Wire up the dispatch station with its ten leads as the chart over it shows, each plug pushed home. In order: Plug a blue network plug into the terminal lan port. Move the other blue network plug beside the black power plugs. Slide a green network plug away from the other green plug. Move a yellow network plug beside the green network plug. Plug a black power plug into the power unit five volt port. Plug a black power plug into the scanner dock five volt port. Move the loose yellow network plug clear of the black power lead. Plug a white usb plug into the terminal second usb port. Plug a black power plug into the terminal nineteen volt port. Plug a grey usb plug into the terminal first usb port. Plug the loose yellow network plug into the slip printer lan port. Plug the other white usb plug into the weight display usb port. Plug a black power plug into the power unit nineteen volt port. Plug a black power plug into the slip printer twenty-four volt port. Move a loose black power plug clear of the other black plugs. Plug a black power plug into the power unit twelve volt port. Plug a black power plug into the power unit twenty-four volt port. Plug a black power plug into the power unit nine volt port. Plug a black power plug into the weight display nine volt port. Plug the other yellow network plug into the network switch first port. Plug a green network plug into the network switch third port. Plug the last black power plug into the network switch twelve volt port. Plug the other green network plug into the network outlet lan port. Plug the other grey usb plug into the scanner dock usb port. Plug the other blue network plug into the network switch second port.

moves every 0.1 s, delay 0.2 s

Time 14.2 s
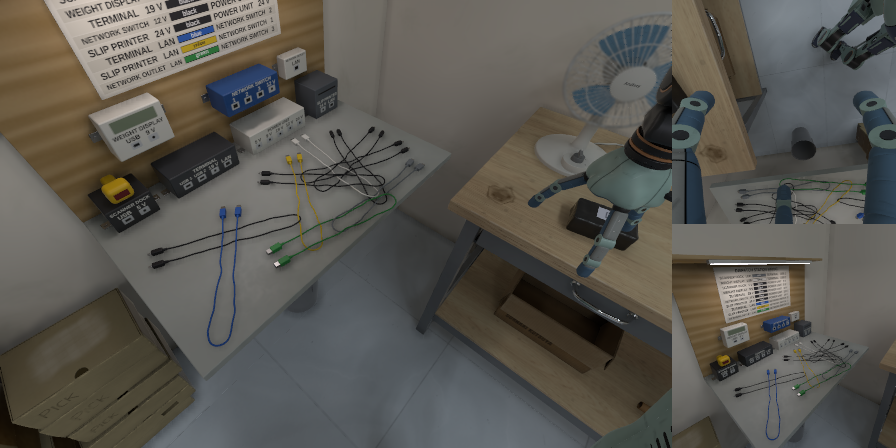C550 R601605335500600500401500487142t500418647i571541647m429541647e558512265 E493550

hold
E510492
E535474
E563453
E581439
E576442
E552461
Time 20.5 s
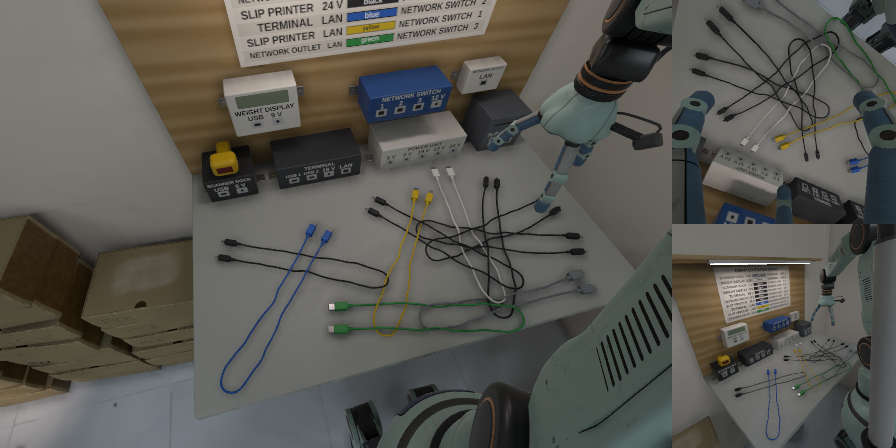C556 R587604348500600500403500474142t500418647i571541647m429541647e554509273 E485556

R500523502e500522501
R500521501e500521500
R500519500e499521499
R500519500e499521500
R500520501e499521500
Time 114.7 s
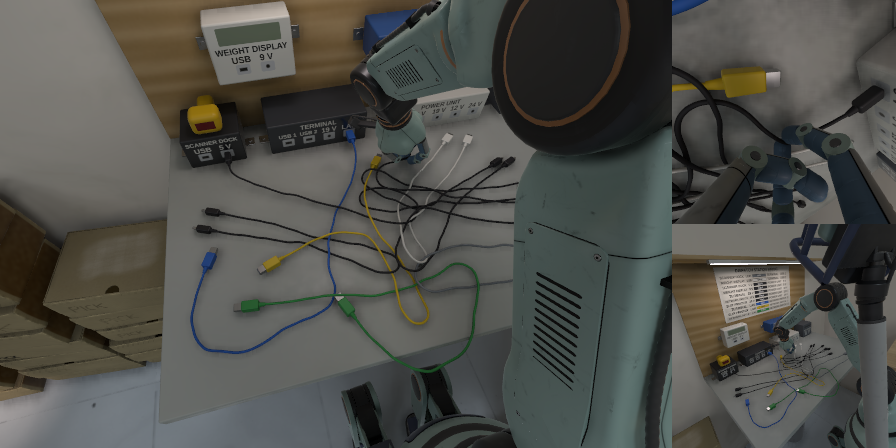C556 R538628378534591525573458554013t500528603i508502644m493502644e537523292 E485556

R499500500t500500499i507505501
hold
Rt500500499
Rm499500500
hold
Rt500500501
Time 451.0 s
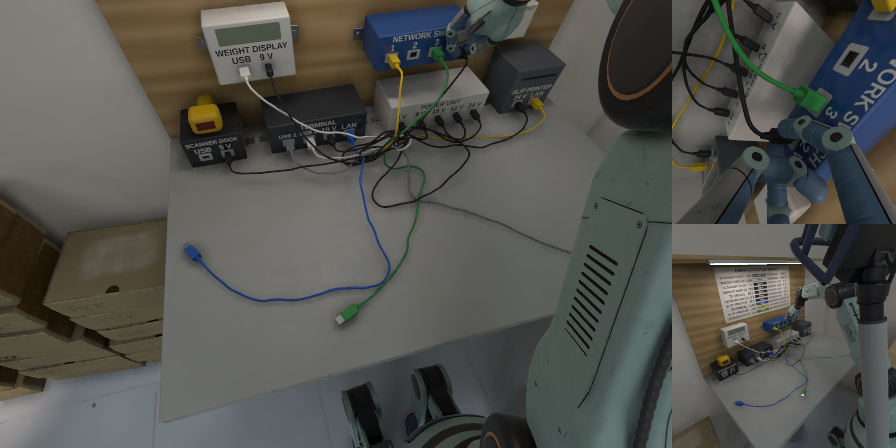C556 R562586411487586550478449583020t500528602i513494643m490496642e555524295 E485556

R498502504503500490500
R496501503504500483500
R497500504504500484500
R499501504501500497500
R501501505498500510500
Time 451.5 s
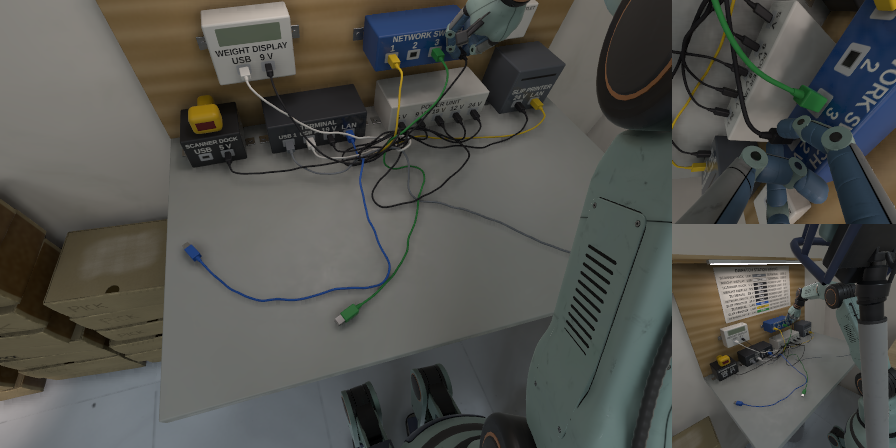C556 R562587412490586550476449583020t500528601i513494642m490495642e554523295 E485556

R503502505496500516500
R502501505496500516500
R500501505500500504500
R498501504503500490500
R497501502504500483500
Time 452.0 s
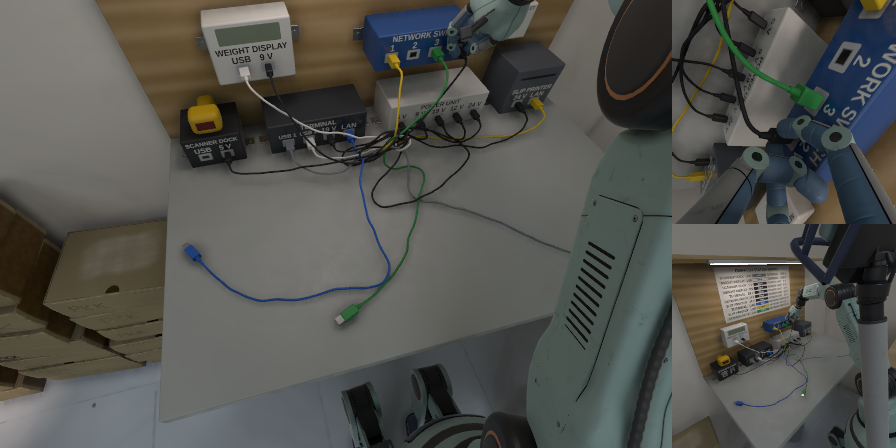C556 R562587412479586547483449585020t500528602i513494642m490495641e557525298 E485556

R498501502504500484500
R500501503501500497500
R501500503498500509500
R502501503498500509500
R501501503
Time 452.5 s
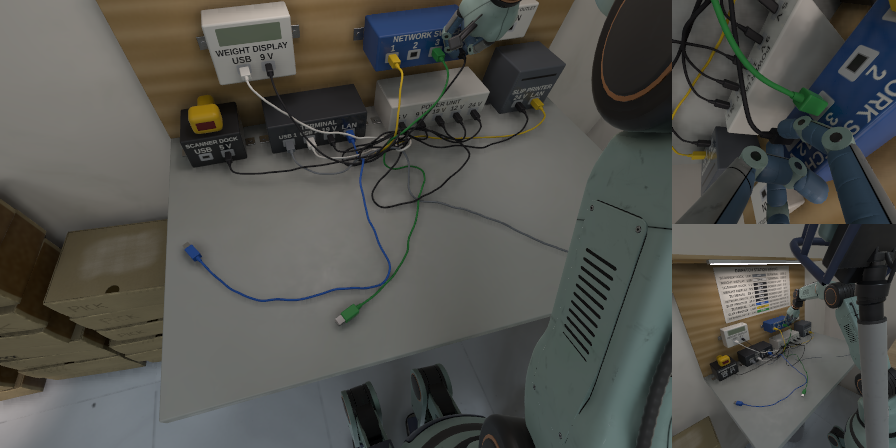C556 R562587412493586551474449582020t500528601i513495643m490495642e554523295 E485556

hold
hold
R500500504
R500500505
R500501506
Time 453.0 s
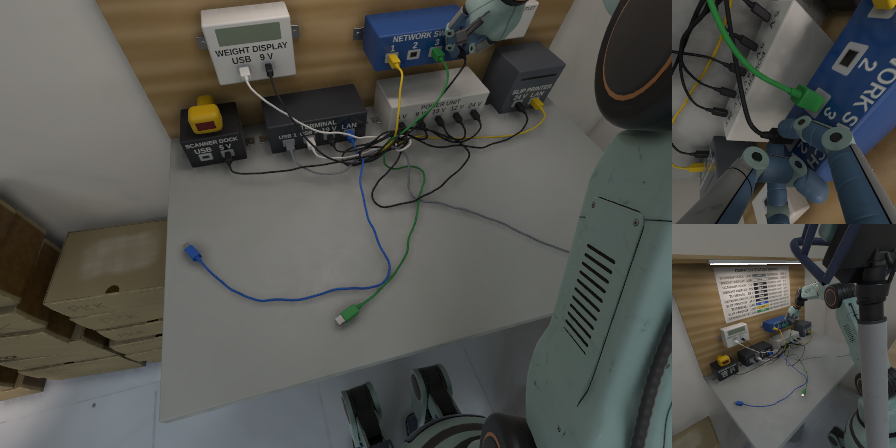C556 R562587412487586550478449583019t500528602i513495643m490495642e555524296 E485556

R500501506
hold
R500501504
R501501500
R502501495
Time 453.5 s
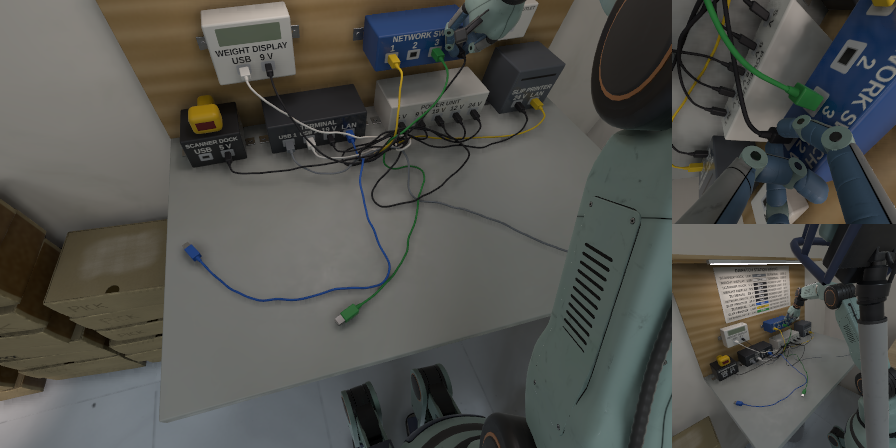C556 R562587413487586549478449583020t500528601i513493642m490494641e555525297 E485556

hold
R501501498
hold
hold
Ri500503498m498503499
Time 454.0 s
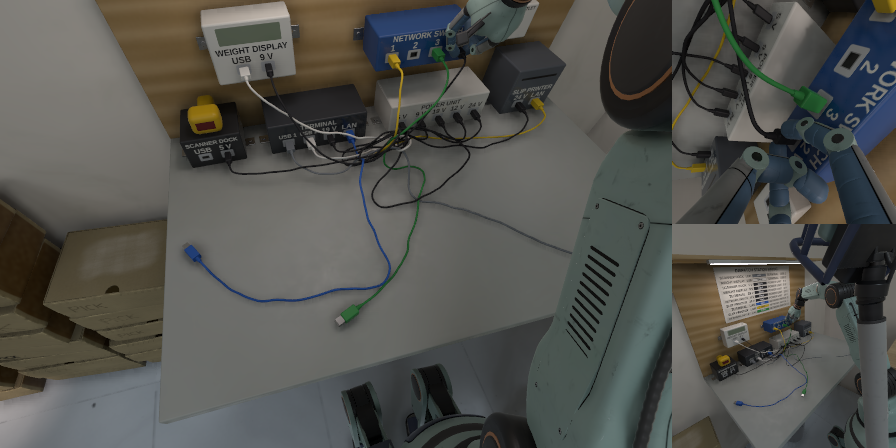C556 R562587411487586550478448583018t500528602i513498644m490499643e555523295 E485556

Rt500500501i510506499m490506499
hold
Ri510506498m490505498
Ri506507501m493506502
Ri500506503m498506504
Ri497504504m501505505
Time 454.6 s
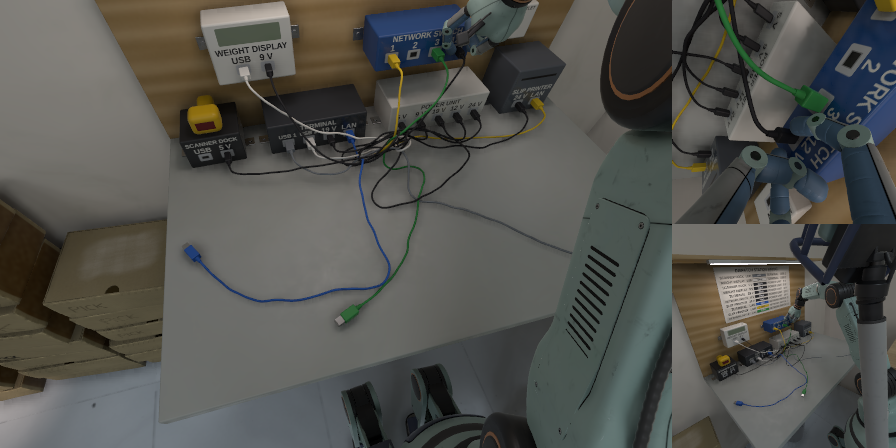C556 R562587411487586550478449583031t500528602i522504643m481504641e555523295 E485556

Ri496502503
Ri495502502m503502502
Ri495502501m504503501
Ri495503500m504504501
Ri497504500m503505501
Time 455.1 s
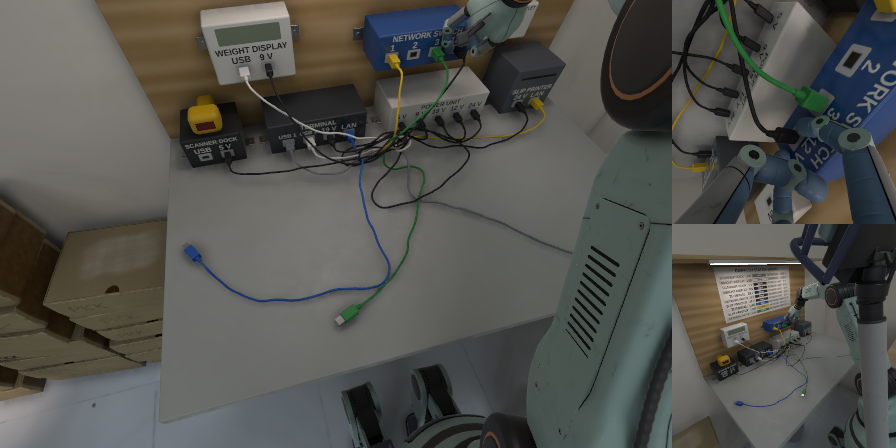C556 R562587411487586550478449583034t500528602i521510647m479510646e555523295 E485556

R500499500i499504499m501506500
R501492493i502504499m499506500
R501487483499498499500i505503499m497506499
R496491469497491497500i504499500m496500499
R490499458495484496500i502498501m498497500
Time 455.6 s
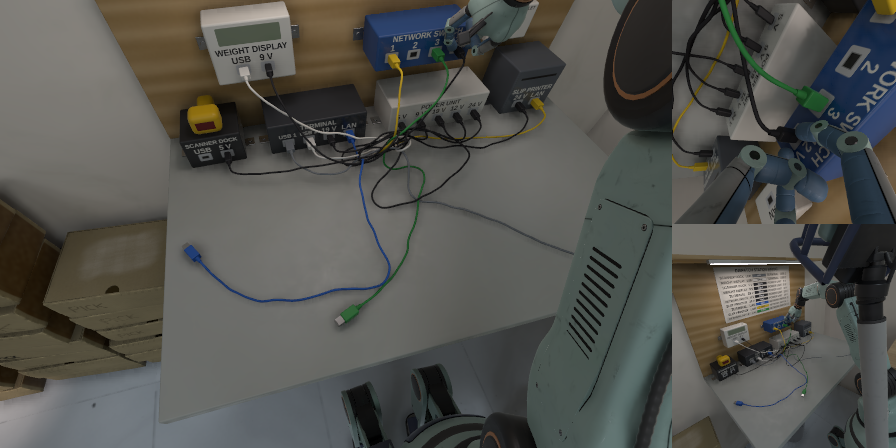C556 R563586409487586550478449583032t500528602i517513646m483514647e555522293 E485556

R485507452493479495500i500498501m500496501
R481513449492476495500
R480515448493474496500i499499500m501498500
R480515448493473497500
R480516448493473498500
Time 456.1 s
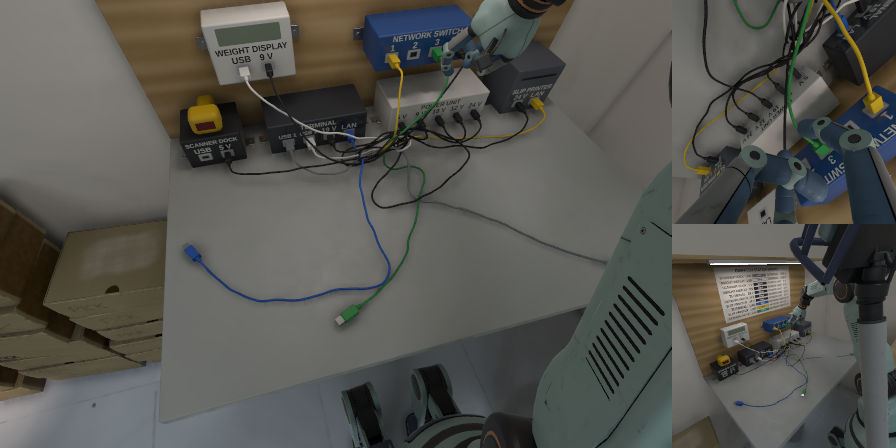C556 R558585390482590539454457578035t500528603i521512647m479513647e552515280 E485556

R479516449493473499500
R478516449494472500500
R478517450495473502500
R476517449495473503500
R475517450496472504500
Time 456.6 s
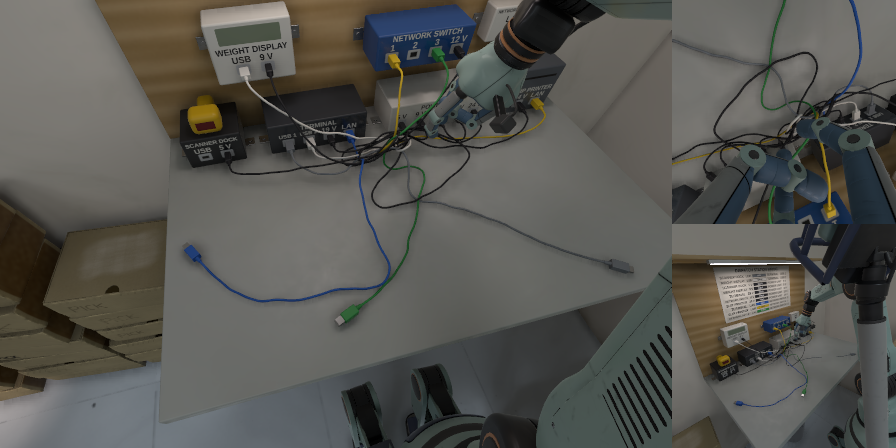C556 R545595359471595515418467546034t500528602i520511647m480511647e549510267 E485556

R474518451496472506500
R473519452496473507500
R473519453497474508500
R471519454498474509500
R470520454499474510500
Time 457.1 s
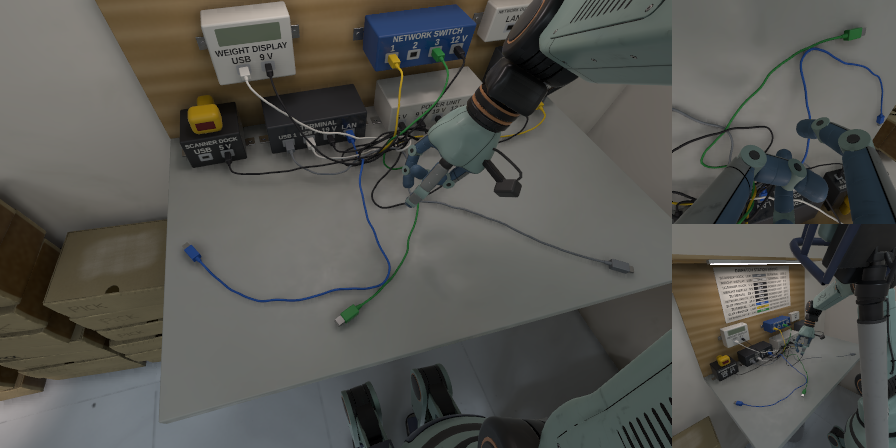C556 R532604331462592492408462504034t500528602i520511647m480511647e547508259 E485556

R470520455499475511500
R472518458499477512500
R473517461499479512500
R480513470500484510500
R486510479500489507500
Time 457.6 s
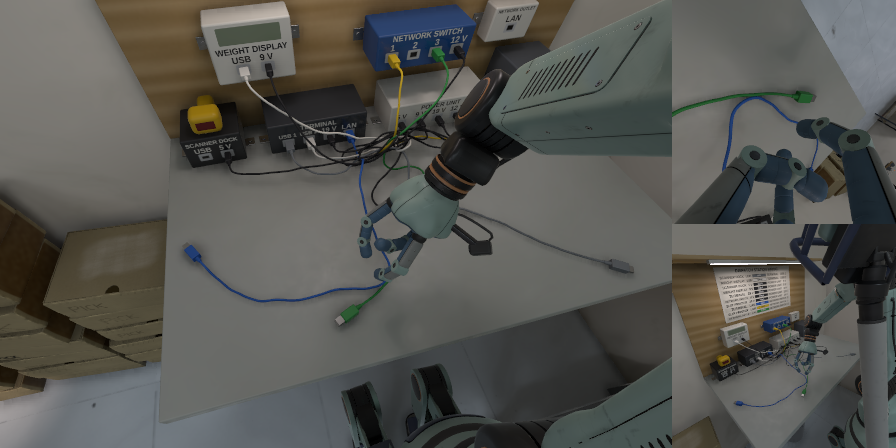C556 R516615306454584471424446464034t500528602i520511647m480511647e547507256 E485556

R493505489500494504500
hold
hold
hold
R499508500500501499500
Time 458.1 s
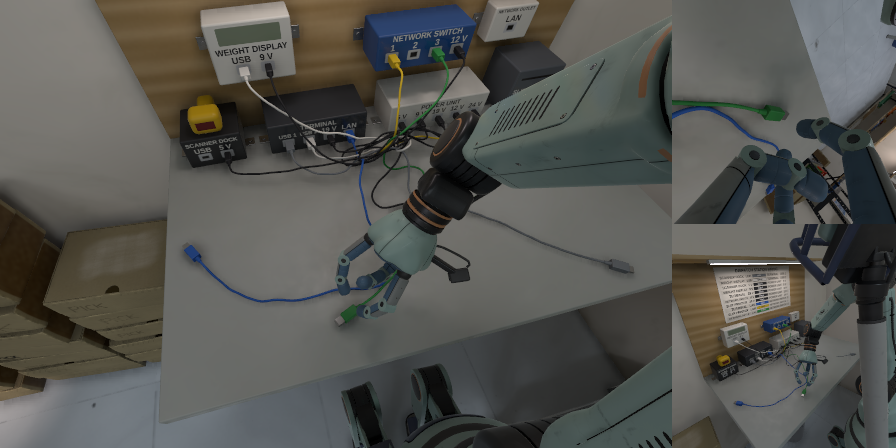C556 R509619296451579463438439451033t500528603i520511647m480511647e547508258 E485556

R499516500501501498500
R499519500502501497500
R499519499
R499518499
R500515500
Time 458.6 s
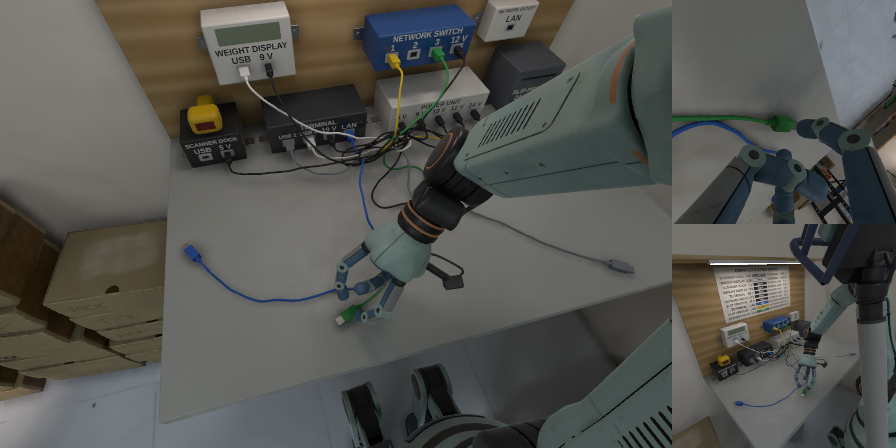C556 R509625296453581464435441451034t500528602i520511647m480511647e547509261 E485556

R500508500
hold
hold
hold
Ri492495500m508495500
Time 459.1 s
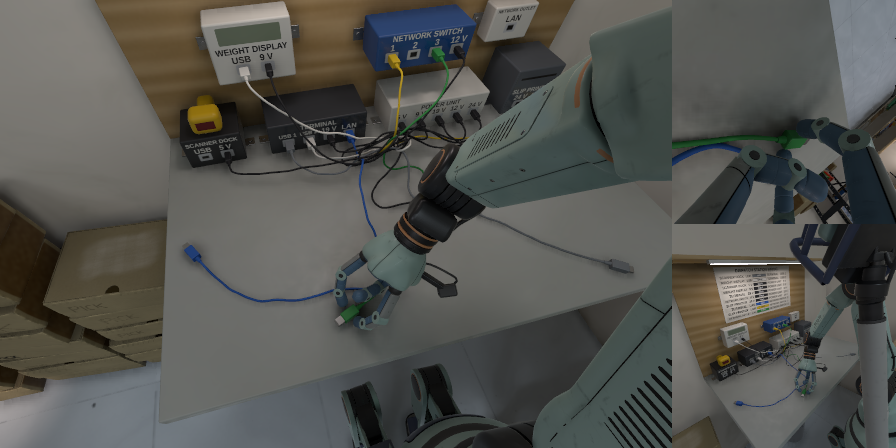C556 R509630296453581464435441451034t500528602i520511647m480511647e546510266 E485556

Ri484491495m516491495
Ri483491494m517491494
Ri482490491m518490491
Ri480491488m520491488
hold
Ri480494489
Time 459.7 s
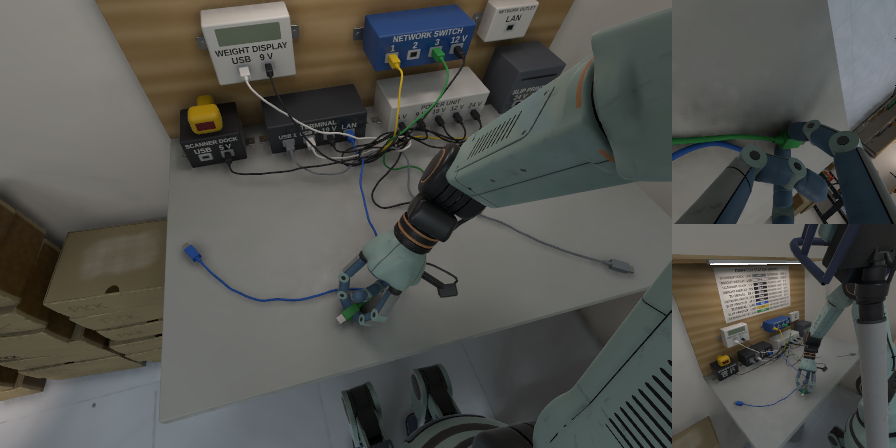C556 R509630296453581464435441451022t500528602i514505646m487505646e546510266 E485556

Rm519495489
hold
hold
R502489502
R505476505500503499500
R514468513500511499500
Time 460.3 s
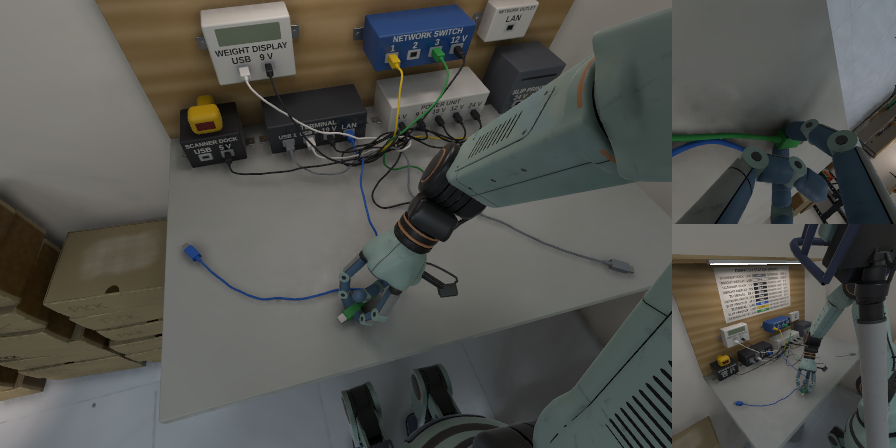C556 R509630296453581464435441451021t500528602i513504645m487503645e546510266 E485556

R524466522500518500500
R531468529500522501500
R534471531499524500500
R536476530499525498500
R537482527499526497500
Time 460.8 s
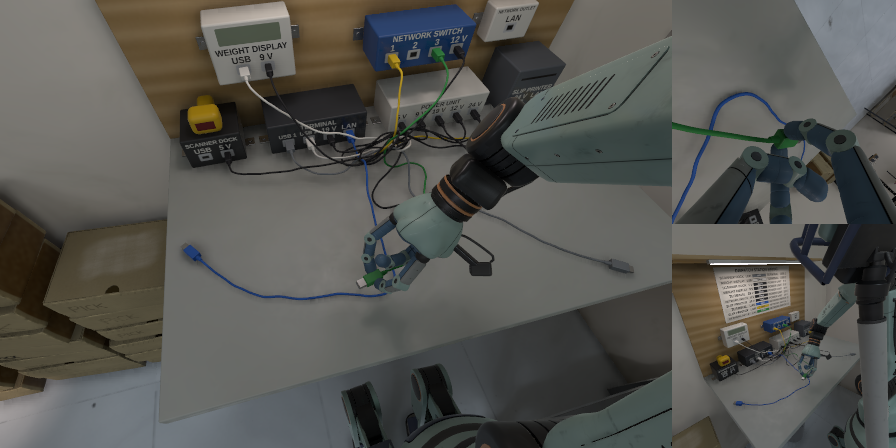C556 R518614305446581477426441468020t500528603i513502645m487502645e547507253 E485556

R538486525499526496500
R538489524500525495500
R538491523500525495500
R539491524501526496500
R539491524501527498500
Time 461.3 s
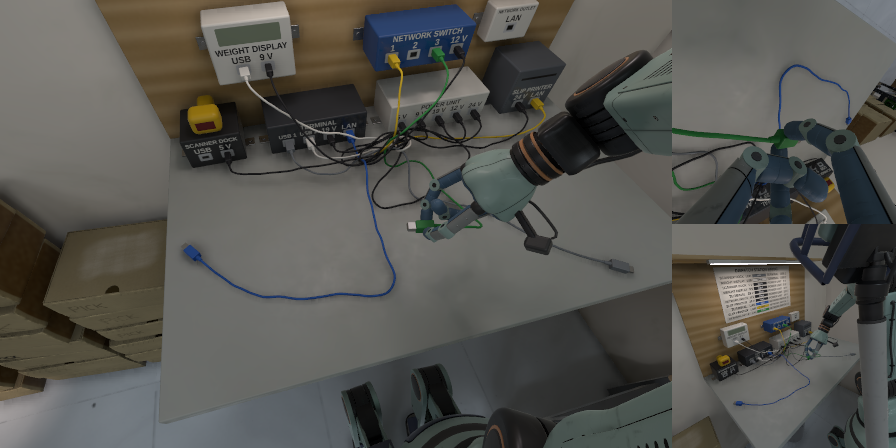C556 R538604320445584502416445507020t500528602i513501645m487502645e544507250 E485556

R538491523502527500500
R539491524502526501500
R539492524503526502500
R539491528503525503500
R538489532503524504500
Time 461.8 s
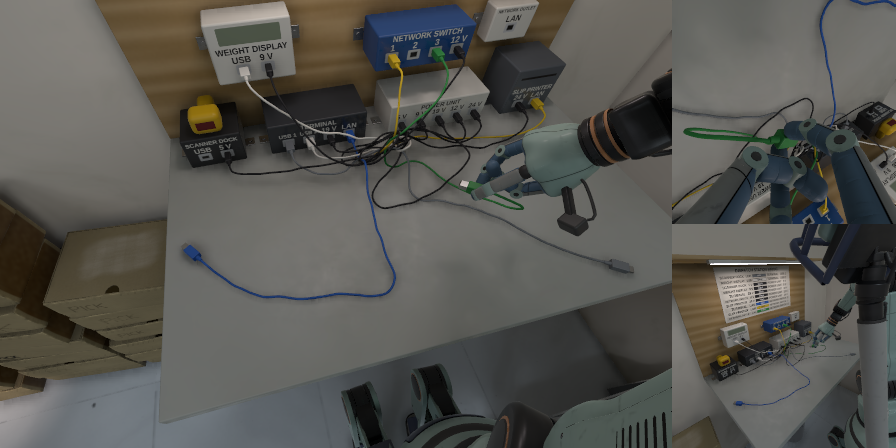C556 R560599334455584529428446545020t500528603i513501645m487502645e543507252 E485556

R536489538502520503500
R534488543501517501500
R531488546500515500500
R529488548500513499500
R528488548501512499500
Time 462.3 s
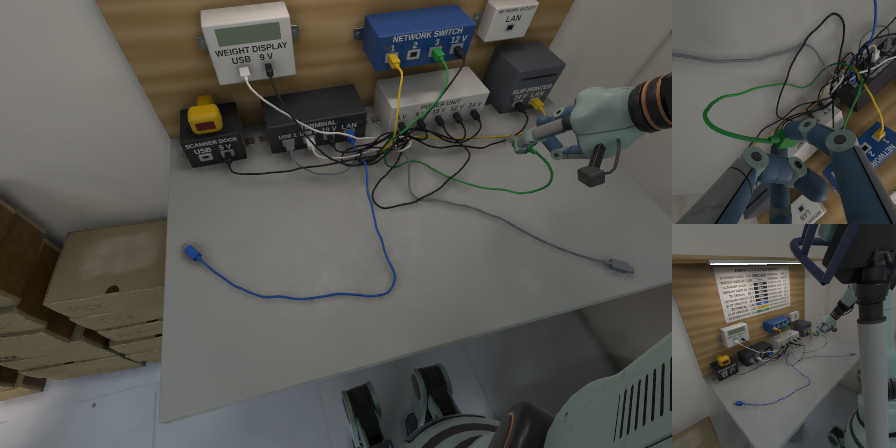C556 R580593353466581548454441567020t500528602i513501645m487502645e549508262 E485556

R528488547501512499500
R528488547501512500500
R528487547502512500500
R531486543502511500500
R530486539502509500500
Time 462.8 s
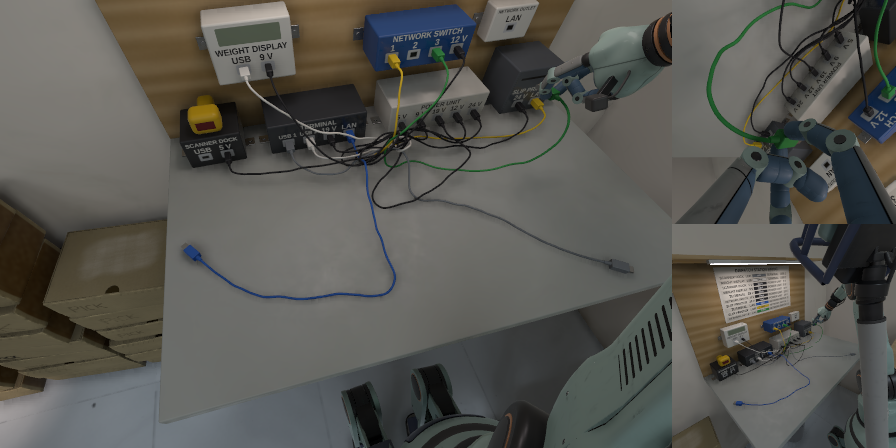C556 R596586378478581554470442576020t500528603i513501645m487502645e560514276 E485556

R516490546501505500500
R501493556501502499500
R493497559
R491498555
R492498543
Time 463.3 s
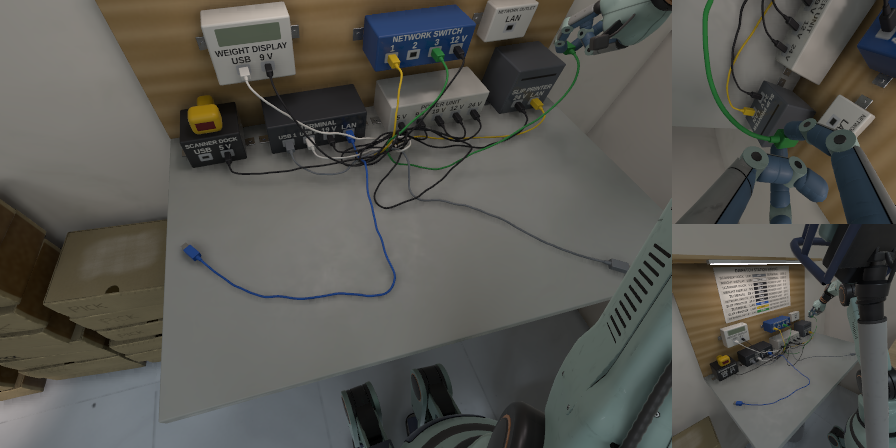C556 R607580404485581557480441578020t500528602i513501645m487501645e571525294 E485556

R494499529
R496499515
hold
R500500501
hold
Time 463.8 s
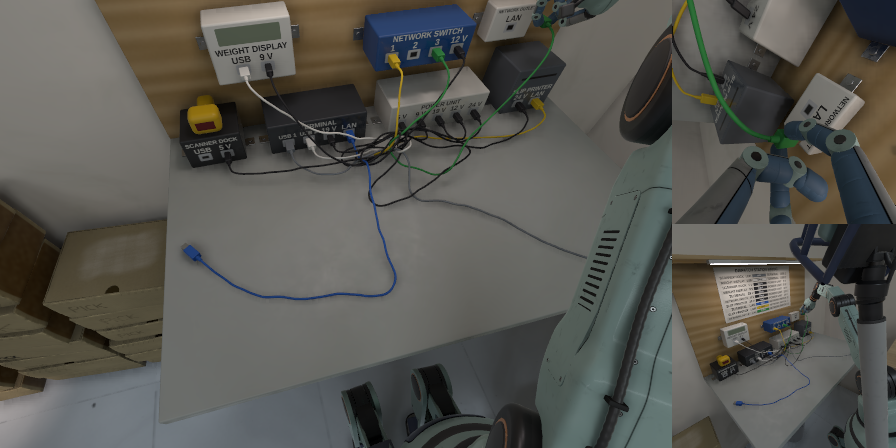C556 R604579423485580558480440578020t500528603i513501645m487501644e577541309 E485556

hold
hold
hold
hold
hold
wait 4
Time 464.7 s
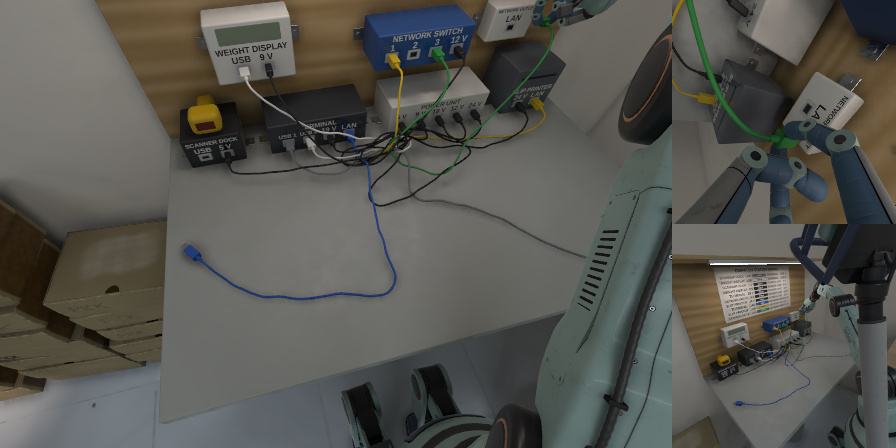C556 R604579424485580558480440577020t500528603i513501645m487501644e577541309 E485556

hold
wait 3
R495507501
R489514501501500501500
R486517503502499501500
R487517504
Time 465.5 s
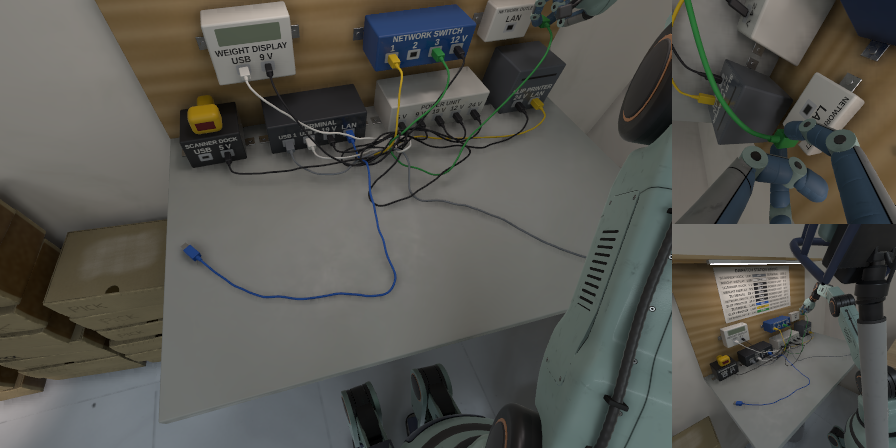C556 R603580424485580558480440578020t500528602i513501645m487501644e576540309 E485556

R490512507501499500500
R492507509
R496503507
hold
hold
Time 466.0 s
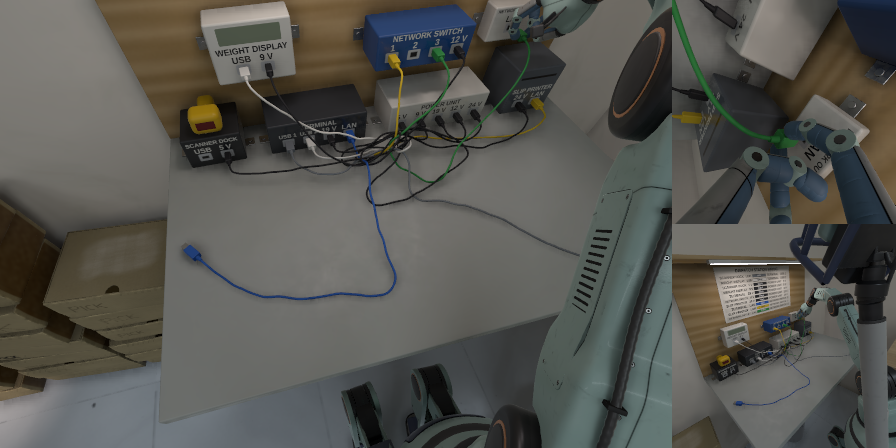C556 R597587427483578560480438576020t500528602i513501645m487501644e573539309 E485556

hold
hold
R501500500501499501500
hold
R501500501501499501500
R500500502
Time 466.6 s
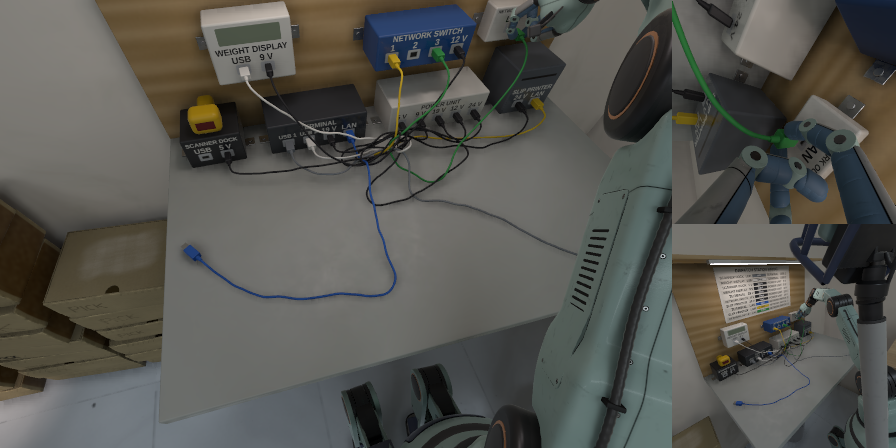C556 R597587428483578560480437575020t500528602i513501645m487501644e573540310 E485556

R500500502
R499499503
R499499503
R499500503
R499500503
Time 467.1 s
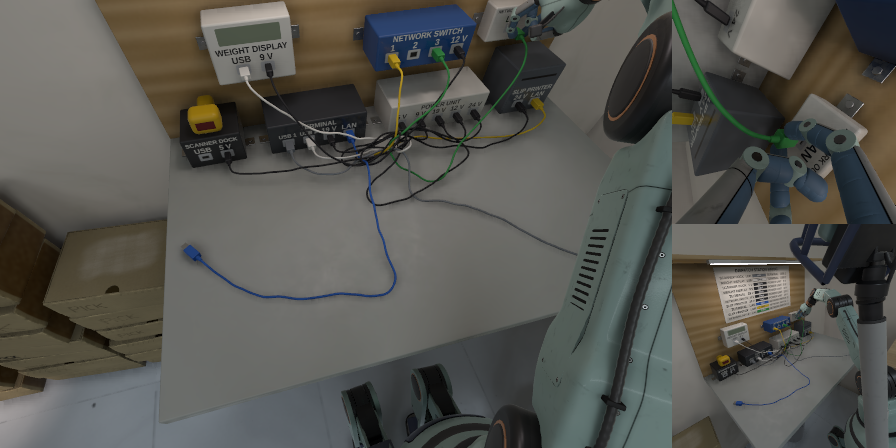C556 R597587429482577561479437575020t500528602i513501645m487501644e574541311 E485556

R499500504
R499500504
R499501504
R499501504
R498501504
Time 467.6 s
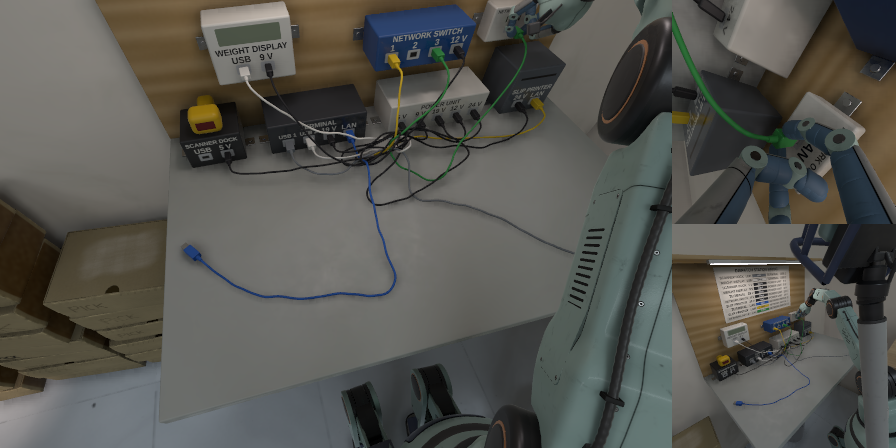C556 R596587430482577561479437575020t500528602i513499644m487500644e574543312 E485556

R498501504
hold
hold
hold
hold
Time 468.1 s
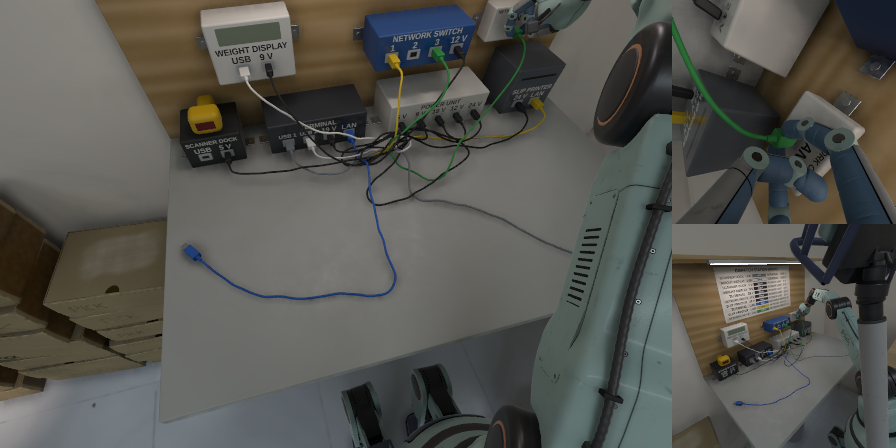C556 R596587431482577561479437575020t500528602i513498644m487499643e574544313 E485556

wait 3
R499500502
R499499503
R498501505
R498504506
R498502507
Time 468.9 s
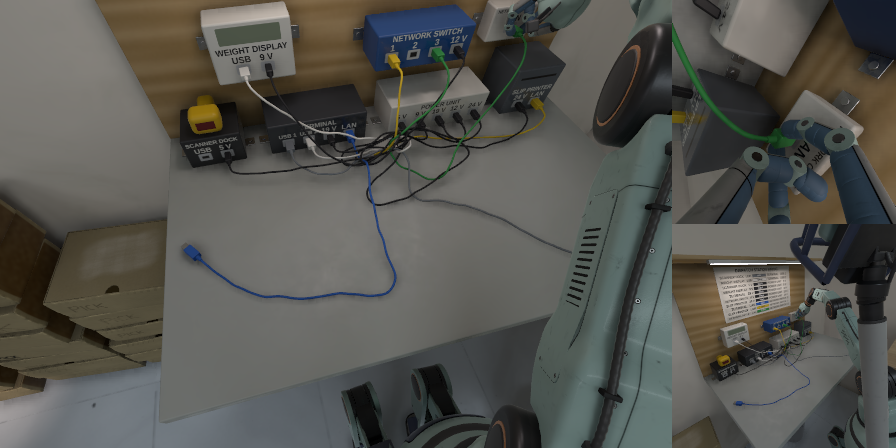C556 R596587431482577561480437575020t500528603i513498644m487499643e575544313 E485556

R497499507
R497501506
R498505505
R498504504
R498502504
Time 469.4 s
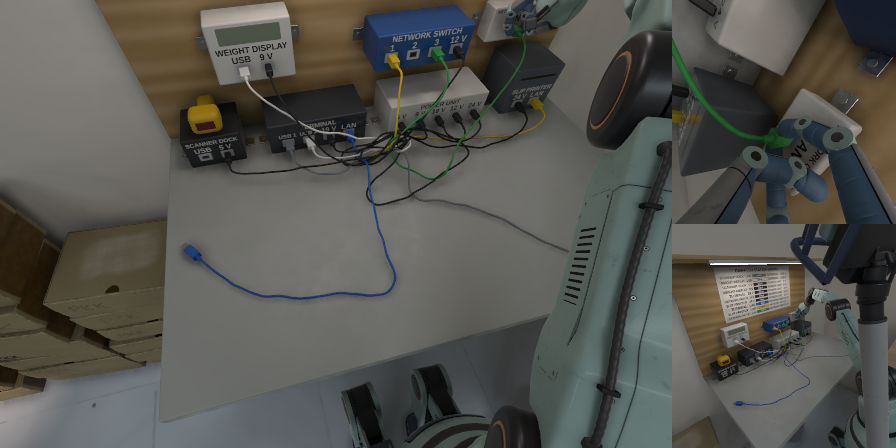C556 R596587433482577560479437575021t500528602i513495643m487495642e575546315 E485556

hold
hold
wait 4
R498501505
R498500505
R498502505
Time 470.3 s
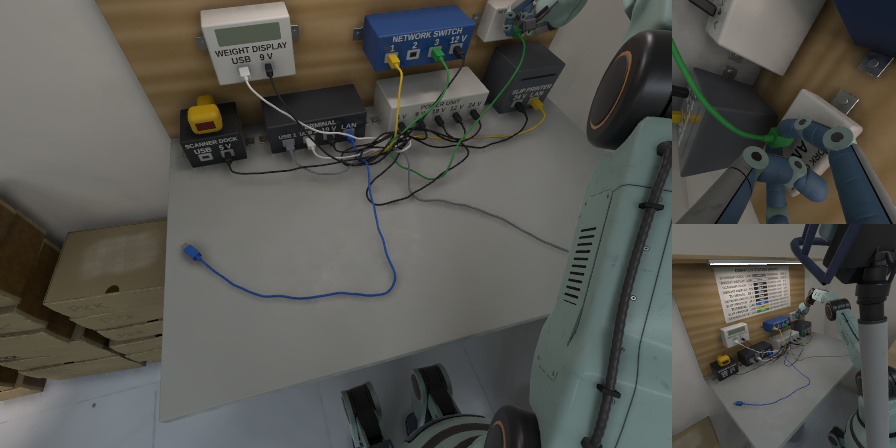C556 R596587433482577561480437575021t500528602i513495643m487495642e575546315 E485556

R498504504
R498503504
R498501504
R498502504
R498504504
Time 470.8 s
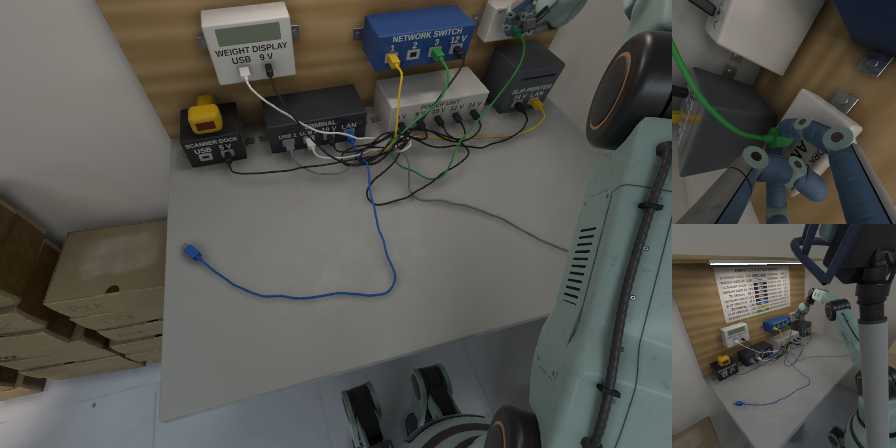C556 R596587433482577561480437575021t500528603i513495642m487495642e575547315 E485556

R498502504
R498500504
R498502504
R499504503
R499502503
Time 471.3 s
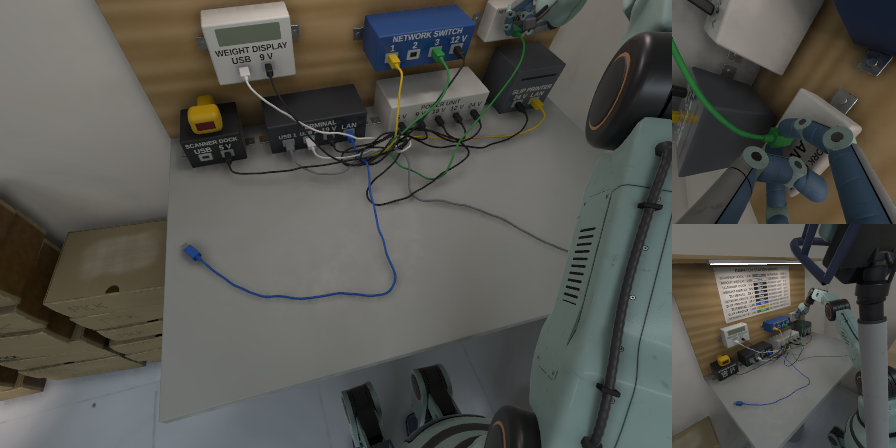C556 R595587433482577561480437575021t500528602i513495643m487495642e575547315 E485556

R499499503
R498501503
R498504502
hold
R499501503
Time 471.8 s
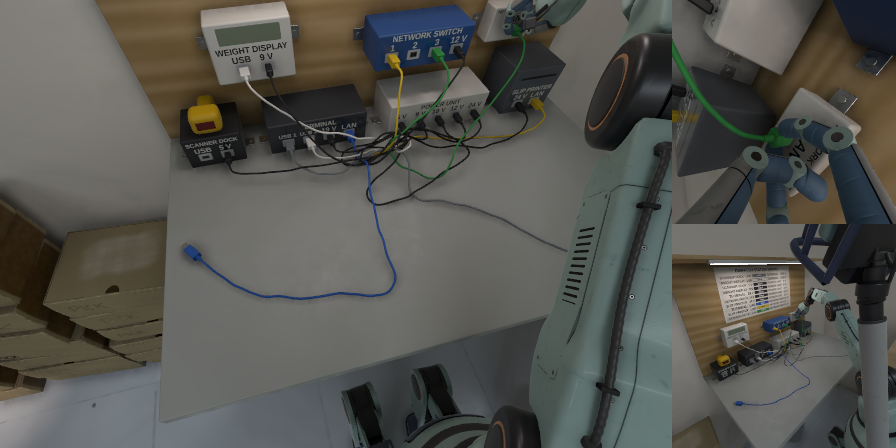C556 R595587433482577561480437575021t500528603i513495643m487495642e575547315 E485556

hold
hold
hold
hold
hold
R499502504
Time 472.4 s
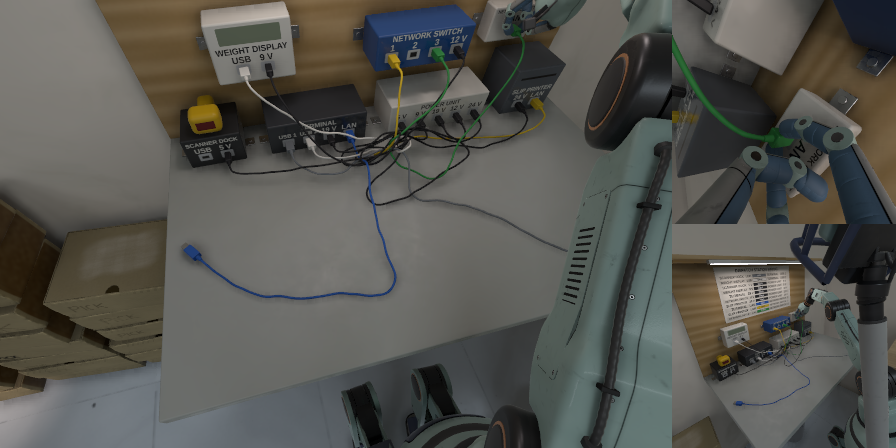C556 R595587433482577561479437575021t500528602i513496643m487496642e575547315 E485556

R498502505
R498502506
R498502506
R498502506
R498502505
R499502500
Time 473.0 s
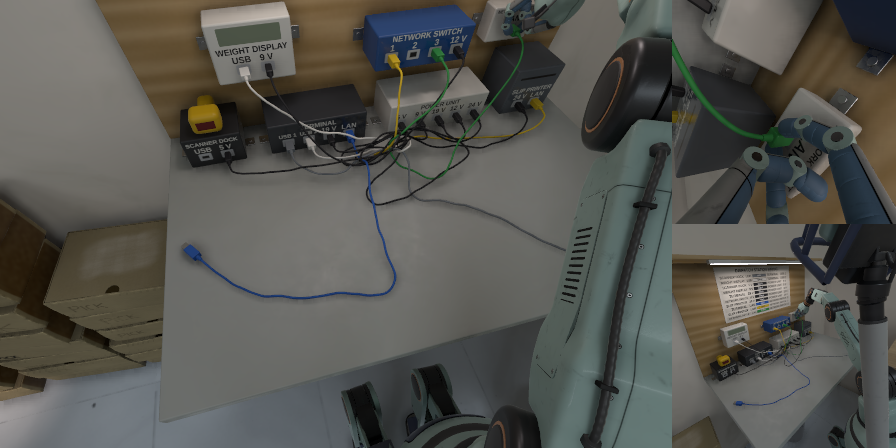C556 R595587434482578560480437575022t500528602i514495643m488495642e575549316 E485556

R501502496
R501502496
hold
hold
hold
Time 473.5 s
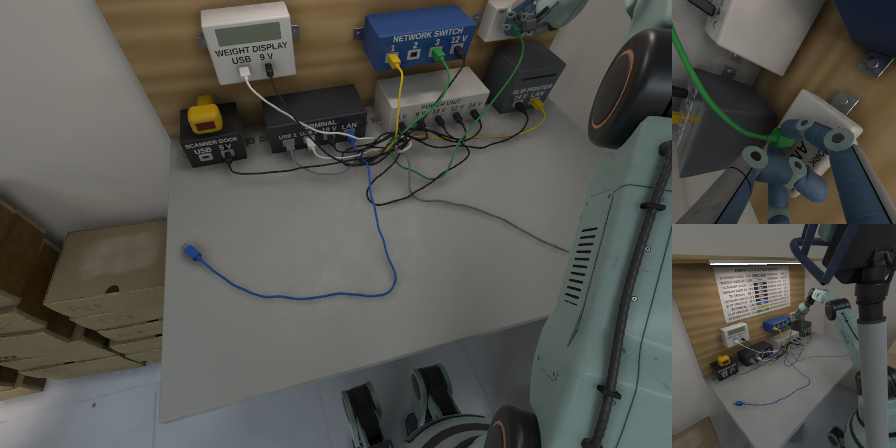C556 R596587432482577561480437575020t500528602i513498644m487498643e575546314 E485556

Ri500503498m500503498
Rt500500499i510506498m490506498
hold
Ri510505498m490505498
Ri508507502m492508502
Rt500500501i502507504m498507504
